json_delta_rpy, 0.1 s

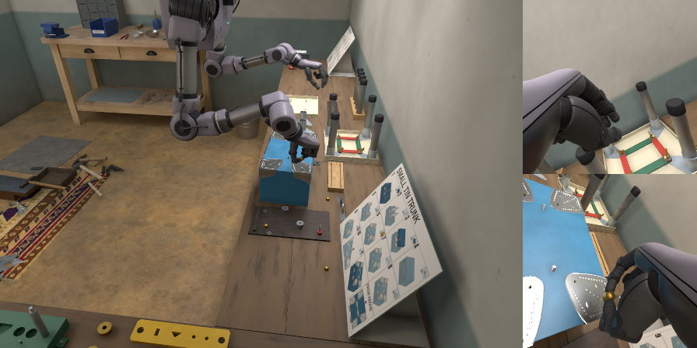R 386 -230 981, 1 -1 -100, 73 68 0, 3, tips 15 33 108, 22 56 109, 5 45 64, -12 42 57, -27 39 52. L 440 258 1083, 41 -28 -87, -90 4 -44, 7, tips 15 -36 124, 21 -58 126, 5 -58 125, -11 -40 66, -27 -38 60. Base. Camera 388 -1298 1623, -11 83 -55, 99 13 0

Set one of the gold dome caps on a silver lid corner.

{"right": {"position": {"x": -5.4, "y": 11.9, "z": -1.3}, "rotation": {"roll": 0.1, "pitch": 0.1, "yaw": 4.1}, "grip": 0.00}}
